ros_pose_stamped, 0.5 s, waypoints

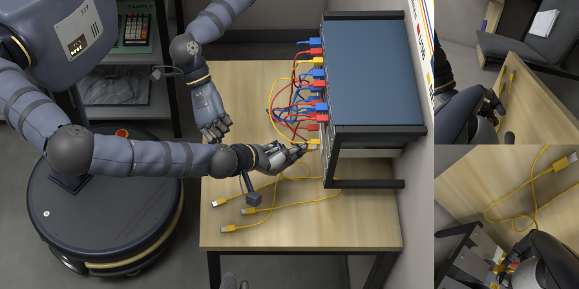R 675 91 143, 47 88 7, -6 12 -99, 0, tips 15 37 124, 16 58 125, 6 45 63, -10 43 56, -22 42 51. L 473 62 80, 42 28 -87, -55 83 0, 16, tips 17 -25 107, 17 -68 108, 6 -43 74, -10 -40 66, -22 -39 59. Camera 1019 -656 1394, -34 43 -84, 81 58 -3
right_pose: {position: {x: 0.6753, y: 0.0913, z: 0.1427}, orientation: {x: -0.650, y: 0.203, z: -0.139, w: 0.719}}
right_gripper: {position: 0.0000}
right_thumb: {thumb_x: 0.0151, thumb_y: 0.0371, thumb_z: 0.1242}
right_index: {index_x: 0.0158, index_y: 0.0584, index_z: 0.1252}
right_middle: {middle_x: 0.0063, middle_y: 0.0452, middle_z: 0.0626}
right_ring: {ring_x: -0.0103, ring_y: 0.0427, ring_z: 0.0563}
right_little: {little_x: -0.0219, little_y: 0.0418, little_z: 0.0510}
left_pose: {position: {x: 0.4734, y: 0.0622, z: 0.0796}, orientation: {x: -0.278, y: 0.925, z: 0.075, w: 0.248}}
left_gripper: {position: 0.0156}
left_thumb: {thumb_x: 0.0174, thumb_y: -0.0253, thumb_z: 0.1068}
left_index: {index_x: 0.0172, index_y: -0.0683, index_z: 0.1078}
left_middle: {middle_x: 0.0065, middle_y: -0.0435, middle_z: 0.0738}
left_ring: {ring_x: -0.0101, ring_y: -0.0402, ring_z: 0.0661}
left_little: {little_x: -0.0215, little_y: -0.0390, little_z: 0.0593}

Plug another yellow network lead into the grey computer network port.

right_pose: {position: {x: 0.6516, y: 0.1310, z: 0.1428}, orientation: {x: -0.643, y: 0.244, z: -0.152, w: 0.710}}
right_thumb: {thumb_x: 0.0191, thumb_y: 0.0707, thumb_z: 0.1073}
right_index: {index_x: 0.0228, index_y: 0.0255, index_z: 0.1073}
right_middle: {middle_x: 0.0063, middle_y: 0.0453, middle_z: 0.0627}
right_ring: {ring_x: -0.0106, ring_y: 0.0428, ring_z: 0.0560}
right_little: {little_x: -0.0212, little_y: 0.0410, little_z: 0.0517}
left_pose: {position: {x: 0.4731, y: 0.0622, z: 0.0798}, orientation: {x: -0.277, y: 0.925, z: 0.075, w: 0.249}}
left_gripper: {position: 0.0160}
left_thumb: {thumb_x: 0.0173, thumb_y: -0.0254, thumb_z: 0.1067}
left_index: {index_x: 0.0169, index_y: -0.0684, index_z: 0.1077}
left_middle: {middle_x: 0.0065, middle_y: -0.0435, middle_z: 0.0739}
left_little: {little_x: -0.0213, little_y: -0.0391, little_z: 0.0591}
